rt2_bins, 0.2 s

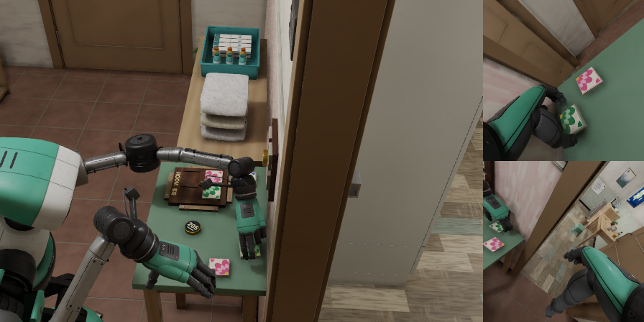R 535 -254 285, 0 0 -100, 100 0 0, 96, tips 15 -12 123, 21 106 124, 4 106 125, -13 107 122, -28 104 102. L 705 49 37, 16 -1 -99, -2 100 -1, 69, tips 15 -5 124, 24 -89 125, 6 -88 125, -10 -40 66, -21 -39 60. Base. Camera 590 -869 1138, 7 75 -65, 100 -6 3

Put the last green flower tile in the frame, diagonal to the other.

0 128 128 128 128 128 128 0 128 128 128 128 128 128 128 128 128 128 128 128 128 128 128 128 128 127 128 128 128 70 128 128 128 128 128 128 128 128 128 128 128 128 128 128 128 128 128 128
